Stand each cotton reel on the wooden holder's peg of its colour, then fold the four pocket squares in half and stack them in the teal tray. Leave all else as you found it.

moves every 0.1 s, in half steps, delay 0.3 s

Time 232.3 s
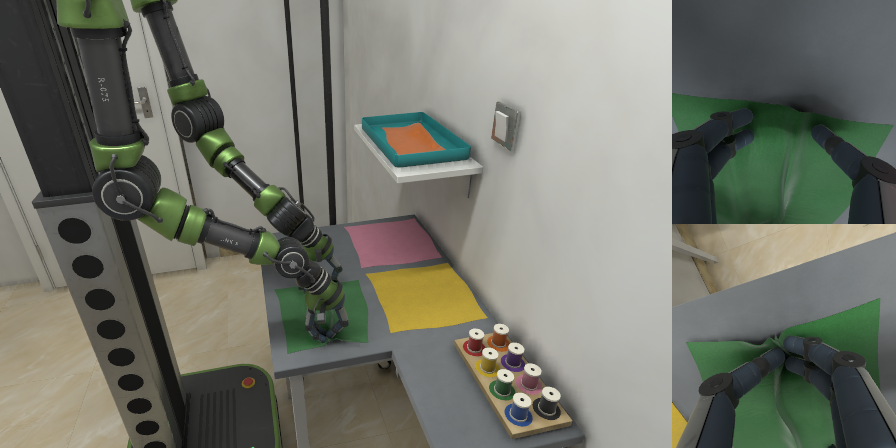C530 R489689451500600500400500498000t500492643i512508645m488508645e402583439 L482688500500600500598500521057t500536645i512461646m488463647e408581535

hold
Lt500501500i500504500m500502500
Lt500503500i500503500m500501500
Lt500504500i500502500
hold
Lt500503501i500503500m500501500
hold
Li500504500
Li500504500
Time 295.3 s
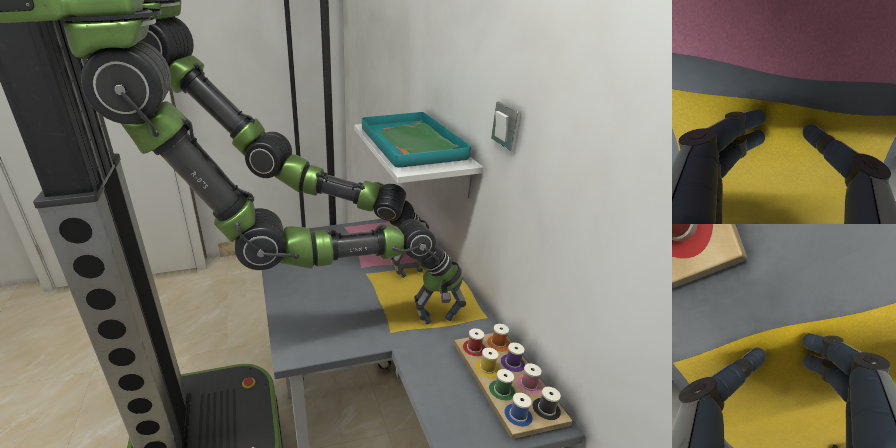C530 R558688465500600500400500500037t500473646i512527647m488526646e456620449 L548688515500600500598500522037t500528645i512473647m488473647e451605532

R498502499500500500500
Rt500499500
Rt500501500i500499500
Rt500504499i500496499m500498500 Lt500496499i500503499m500503499
Rt500508498i500493499m500495499 Lt500498500i500502500m500502500
Rt500511497i500491498m500493498 Lt500496499i500503499m500503499
Ri500491498m500493498 Lt500498501i500502501m500502501
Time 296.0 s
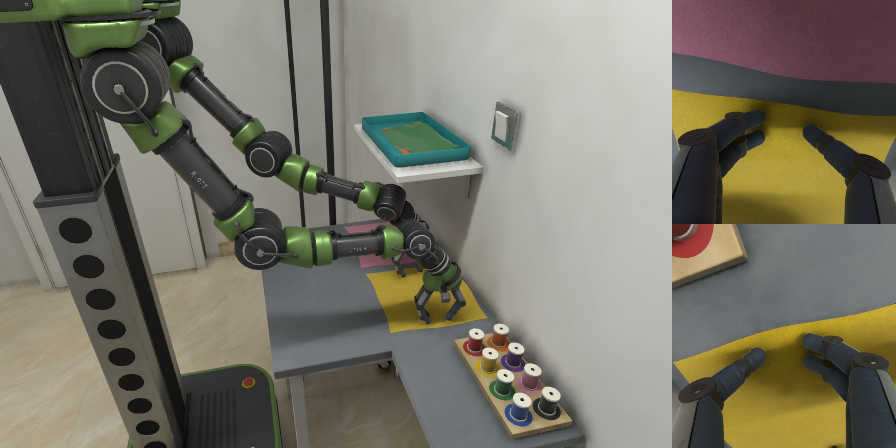C530 R558688465500600499400500499036t500473645i512527647m488526646e456620449 L548688515500600500598500522037t500528645i512473646m488474646e451605532

Rt500507498i500492498m500494499 Lt500498500i500502500m500501500
Rt500494503i500502502m500502502 Lt500495498i500505499m500504499
Rt500492503i500505502 Lt500490497i500510498m500508498
Rt500495503i500504502 Lm500508498
Rt500498501i500502501m500501501
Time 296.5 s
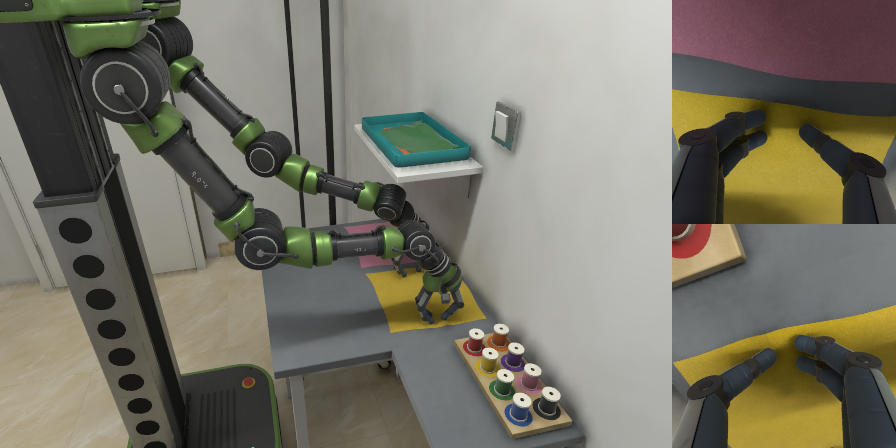C530 R558689465500600499400500499016t500485642i512518645m488518644e456620449 L548688515499600500598501522032t500524645i512474646m488476646e451605532

Rt500498501i500501501 Lt500495499i500506499m500505499
Lt500507503i500498502m500496502
Rt500499500 Lt500506503i500499502m500497502
Rt500503499i500498499m500498499 Li500498502
Rt500506498i500495499m500495499
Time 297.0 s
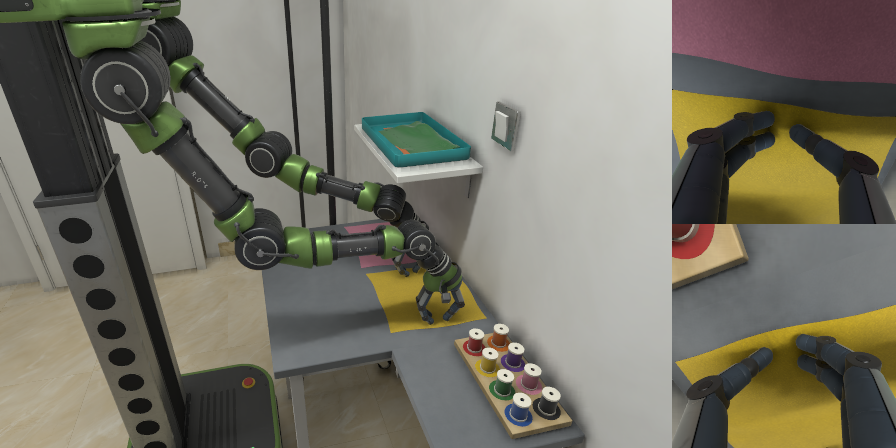C530 R558688465500600499400500499023t500480645i512520646m488520646e456620449 L548689515500600500598500522013t500514642i512483645m488485644e451605532

Rt500507498 Lt500502501i500498501
Rm500496499 Li500497502m500499501
Rt500495502i500501501m500502501 Lt500502501
Li500497501
Li500496501
